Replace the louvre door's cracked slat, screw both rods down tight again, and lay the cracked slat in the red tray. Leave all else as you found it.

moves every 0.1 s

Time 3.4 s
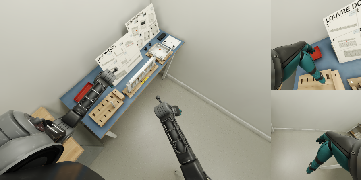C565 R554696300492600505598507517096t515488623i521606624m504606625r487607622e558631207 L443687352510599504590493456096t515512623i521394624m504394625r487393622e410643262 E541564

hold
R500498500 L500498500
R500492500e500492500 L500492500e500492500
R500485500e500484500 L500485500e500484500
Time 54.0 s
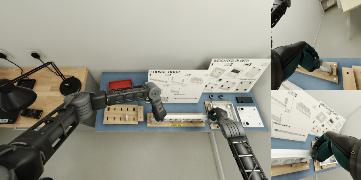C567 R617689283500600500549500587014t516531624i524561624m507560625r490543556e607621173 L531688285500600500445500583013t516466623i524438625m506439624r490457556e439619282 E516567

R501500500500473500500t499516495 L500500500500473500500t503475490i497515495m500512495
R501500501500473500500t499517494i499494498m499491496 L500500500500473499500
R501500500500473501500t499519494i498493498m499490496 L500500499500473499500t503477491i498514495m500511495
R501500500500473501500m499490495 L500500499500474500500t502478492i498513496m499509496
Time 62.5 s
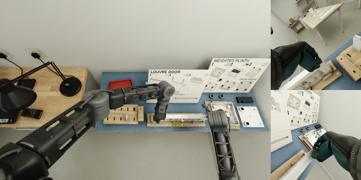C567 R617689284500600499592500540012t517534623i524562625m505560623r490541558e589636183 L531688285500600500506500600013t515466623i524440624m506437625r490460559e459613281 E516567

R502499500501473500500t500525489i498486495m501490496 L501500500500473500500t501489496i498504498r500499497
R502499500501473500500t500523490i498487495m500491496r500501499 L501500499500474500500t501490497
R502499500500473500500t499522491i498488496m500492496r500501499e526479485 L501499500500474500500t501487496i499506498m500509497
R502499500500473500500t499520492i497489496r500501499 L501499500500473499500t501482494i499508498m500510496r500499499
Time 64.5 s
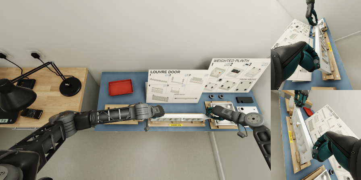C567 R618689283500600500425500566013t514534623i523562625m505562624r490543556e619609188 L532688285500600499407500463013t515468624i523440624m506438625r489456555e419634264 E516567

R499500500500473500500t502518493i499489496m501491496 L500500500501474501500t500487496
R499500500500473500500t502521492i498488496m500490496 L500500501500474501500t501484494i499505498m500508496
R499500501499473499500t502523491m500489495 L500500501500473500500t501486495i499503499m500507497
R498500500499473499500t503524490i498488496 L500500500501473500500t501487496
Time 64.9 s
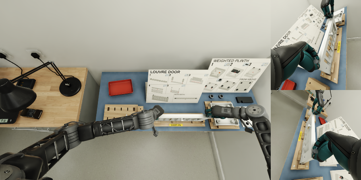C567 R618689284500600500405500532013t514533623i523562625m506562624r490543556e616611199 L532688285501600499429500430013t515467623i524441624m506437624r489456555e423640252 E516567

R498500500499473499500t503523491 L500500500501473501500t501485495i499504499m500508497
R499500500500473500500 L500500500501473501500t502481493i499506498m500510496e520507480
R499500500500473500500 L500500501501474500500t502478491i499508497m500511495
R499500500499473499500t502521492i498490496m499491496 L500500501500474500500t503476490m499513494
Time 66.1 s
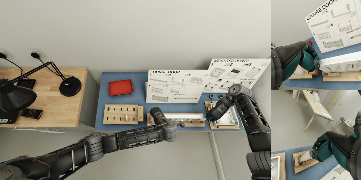C567 R618688284500600500436500423013t515533623i524561624m505561624r490543556e607608228 L532688285500600501539500408013t515467623i523441624m507437624r489456555e451641241 E516567

R500500498500485499500 L498500500499485501500t502477491i498508497m499513495
R500500499500495499500 Li499509497
R500501499t501514495i498493498m501495498 L498500500500499500500t502476491
Rt502516494i498492497m501494497
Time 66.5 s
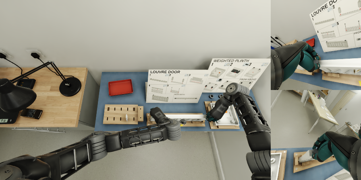C567 R618688284500600500443500418014t515533623i524561625m506561624r490543556e607608228 L532688285500600501548500412012t515467624i524442624m506438625r489456555e454640242 E516567

Rt502515495i498492498m501495498 Lt501477492i498507498m500511495
Rt502519493i498491497m500493497 L499500500500500500500t501479492i498506498
hold
Lm499511496
hold
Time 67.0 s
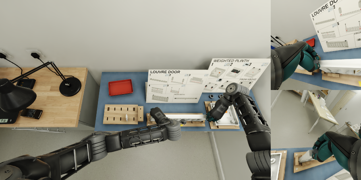C567 R618688283500600500443500418014t515533623i524561625m506562624r490543556e607608228 L532688285501600501549501413013t515468624i523441624m506438625r489456555e454640242 E516567

Rt502516494i498492497m500494497 Lt501482494i499505498m499509496
Rt501507498i499497499m500497499 Lt500492498i500502499m500504498
R500500500500502500500t500499500i500501500m500501500 L498500500499504501500t500501500i500499500m501499500e495499509
R500492500500519500500t500497500i500503500m500503500 L498493501499521501500t500503500i500497500m501497500
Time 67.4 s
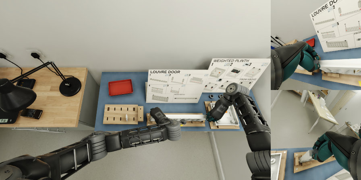C567 R618689283500600500442500418016t515532623i523562625m506562624r490543556e607608228 L532688285500600501547501412015t516469624i524441624m506438625r489456555e454640243 E516567

R499483501500541501500t500496500i500505500m500505500 L499484502499542500500t500504500i500495500m500495500
R500485500500554501500t500493500i500506500m500507500r500499504 L499486500499555500500t499507500i500491501m500492500r500502504e446498531
R500494499500558501500m500505501r500497506 L499494499499559500500i500492501m500494500r500501505e445492536
R500499500501558501500t500496501i500503501r500498508 L499499499499559500500t500504500r500501505e449485538
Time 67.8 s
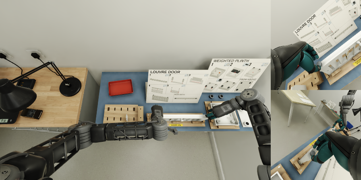C567 R618684283501600500403500476029t515525624i524568625m506569624r490541559e613610215 L531683285500600500478500402030t515476624i524432625m506430625r489458559e434639255 E516567

R500499500501558500500 L500500498499559500500t500501500r501501505
R501499500501558500500m501501500r500500504e514495442 L500500498499559499500i500499500r501501505
R501499500501558501500 L500499498499559499500r501501504
R500499500502552501500 L500499500499553499500r500501503
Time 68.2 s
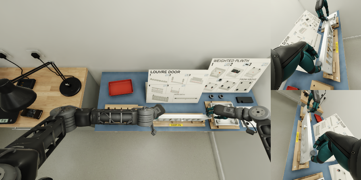C567 R618684283501600498418502557032t514524624i523570626m506570625r490540565e619608191 L532683285499600501412499453032t515477624i524430625m507429625r490459565e419628272 E516567

R499499501502544501500r500500501 L500499501499545499500
R500499501502539500500 L500499500499540499500
R500499500501537500500 L500499500499537499500
R499500499501534501500i500501500e499498482 L500499500498535499500
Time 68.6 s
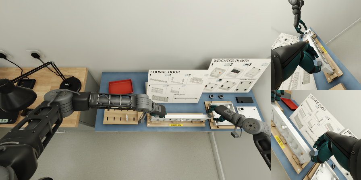C567 R618684283501600499466501594032t514524624i523570626m507571625r490540566e622602179 L532683285499600501401499512032t515477624i524430625m507429625r490460566e420615285 E516567

R498500500501532501500e486520481 L500500500498534499500
R498501500501534501500e474536481 L500500499499535500500
R500500500500539500500 L500500499500538500500
R501500499500542500500 L500499500500541500500
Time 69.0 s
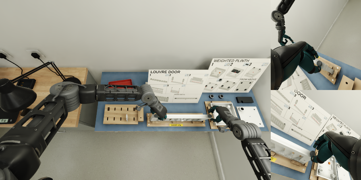C567 R617684283500600499517501599032t515524624i524571626m507571625r490540566e613614172 L532683285500600501421499561032t515477624i524430625m507429625r490460566e430611289 E516567

R501500500500547500500 L500499500499546500500
R500501500499553500500 L501500500499553500500
R500499501499557500500 L501500500500557500500
R500499501500559500500 L500500500500558500500e560485491
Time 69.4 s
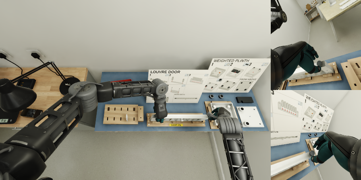C567 R618683284499600500580501560032t515524624i524571626m507571625r490540566e593633177 L532683285500600500484500599032t515477624i524430625m507429625r490460566e450608288 E516567

R499500501499558500500 L500500500500557500500
R498500501499556500500 L500500501501555500500
R497501502498549500500e471507552 L500501500501550500500
R497504501498541500500 L500503500501542501500e528499481
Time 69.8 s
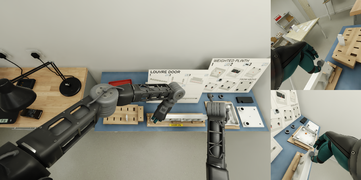C567 R618683284499600501599501483032t515524624i524571626m507571625r490540566e576642198 L532683284501600499560500580032t515477624i524430625m507429625r490460566e470603282 E516567

R498505501498533500500e489497535 L500506500501533501500
R498508501499525500500e494496527 L500509499501525500500e512506487
R499509501499516500500e496497517 L500510501502516500500e507507489
R498510501 L500510500501507500500
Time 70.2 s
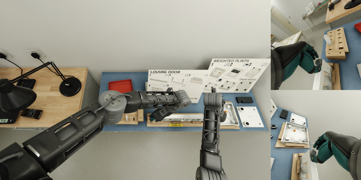C567 R618686284500600500585500447032t515524624i524571626m507571625r490540566e572640209 L532686285500600499586500551032t515477624i524430625m507429625r490460566e476605276 E516567

R499508500 L500507500
L500504500
hold
hold
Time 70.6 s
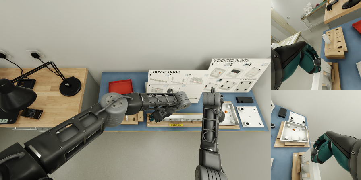C567 R618688284500600500584500446032t515524624i524571626m507571625r490540566e572640210 L532688284500600500587500550032t515477624i524430625m507429625r490460566e477606274 E516567

Rt500502500i500498500 Lt500499500i500501500m500501500
Rt500505500i500494500m500490501 L500500500500499500500t500490500i500505500m500510500
R500500500500499500500t500505500i500494500
R500500500500498500500t500505500i500494500m500495500 L500500500500498500500t500496500i500505500m500505500
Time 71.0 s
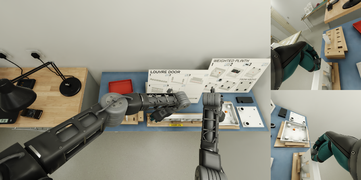C567 R618688284500600500585500447022t515528624i524566626m507564626r490540566e572640210 L532688284500600500586500551020t515470624i524434625m507437625r490460566e477606274 E516567

R500500500500498500500t500505500i500494500m500497500 L500500500500498500500t500499500i500505500m500503500
R500500500500496500500 L500500500500496500500t500495498i500503499m500503499
R501500500500493500500t501512496i499494497m499492497r500500499 L500500500500493500500t501484495i499506498m499508497r500500497
R500500499500486500500t503523491i498489495m499488494r500500497 L499500501500486500500t502477491i498510496m499511495
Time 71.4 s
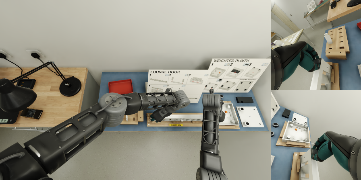C567 R618688284500600500589500454015t515531624i523561625m506560625r490540565e573641208 L532688284500600500581500558015t514468624i524437625m506439625r490460565e477606275 E516567

R500500499501478500500t503522492i498491496 L499500501500478501500t503477492m499511495r500500497
R500499499501474500500t502520493m500490496r500500497 L499500501500474501500t504477491i498511496r500500497
R501499499500473500500t500520493i499490497r500500497 L499499501500473500500t505474490i499511496m499512494r500500497
R501499500500473500500e518496472 L499499501500473500500t505473489i498512496m500513494r500500497
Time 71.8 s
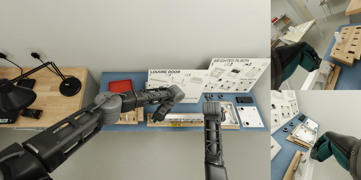C567 R618688284500600500600500491014t517532624i523561625m507559625r490540561e577641197 L532688285500600500554500584013t513467623i524438625m505439625r490460561e472608277 E516567

R501499500501473500500t499519493i499491497m499491496r500500497 L499499501500473500500i498513496r500500497
R501499500501473500500t498517494i499492498m499492497r500501497 L499499500500473500500t506475490i498512496
R501499500500473500500t498515495i499493498m499493497 L498499500500473500500t505477491i499511496m499512495r500499497e473507511
R501498500500473500500t498514495i499494498m499494497r500501498 L499499501500472500500t505479493i499510497m499511496
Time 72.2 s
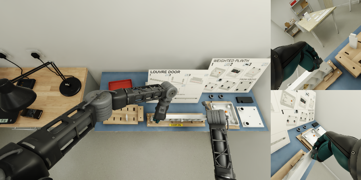C567 R617688284500600499595501531014t516531624i524561625m506559625r490541558e585638186 L532688285500600500517500599013t514467624i524438625m507439625r490459557e462612280 E516567

R501498500501473500500t498513496r500501498 L499499501500472500500t505481493i499509497m499510496e471505510
R501499500501473500500t498512497i499495499m500495498 L499499500500473500500t505483494i498508497m499509496r500499499
R502499501501473500500t498512496r500501499 L499499500500473500500t504485495i498507497m499508496
R502498501500473500500t499514496m500494498r500501499e526480484 L499499500500473500500t504487496i498507498r500498499
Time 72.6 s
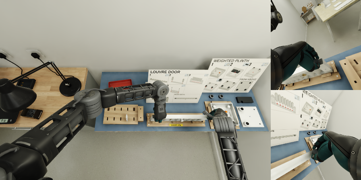C567 R617689284500600500576500566014t515531624i524561625m506560625r490542556e593633177 L532688285500600500476500597014t515467624i523437625m506439625r490458556e450615283 E516567

R501498500500473500500t499512496i499495498m500494498 L499498500500473500500t503486496
R502498500501473500500t498511497i499496498m500495498 L500498500500473500500t504483494i499509497m500509496
R502498500501474500500t498509497m500496498 L500499500500473499500t503482494i499510497
R502498501500473500500i499497499 L500499500500473499500t503483494
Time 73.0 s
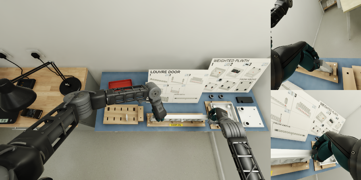C567 R617689283500600500544500590015t515531624i524561625m506560625r490543556e604623173 L531688284500600500441500580013t515467624i524437625m506440625r490457556e438619282 E516567

R501498501500473500500t498510497i499496499 L500498501500473500500e473505498
R501498501501473500500t499513496i499495499m500494498 L501498500500473500500
R501498502501473500500t499515495i499493498m500493497 L500498500500473499500
R502498501500473500500m500492497 L500498500500473499500
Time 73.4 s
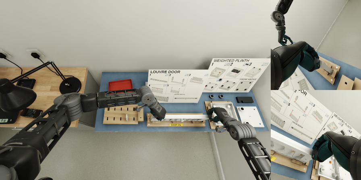C567 R617688283501600500505500600014t515531624i524561625m507560625r490543556e615611174 L531687285500600500414500550013t515467624i524437625m506440625r490457556e428621281 E516567

R502498501500473500500 L501498500500473499500
R502498501500473500500t499514496m499492497 L501499500500473500500t502484495i498509497m500507497
R501498501500474500500 L501499499500473500500
R501498501500474500500 L501499500500474500500
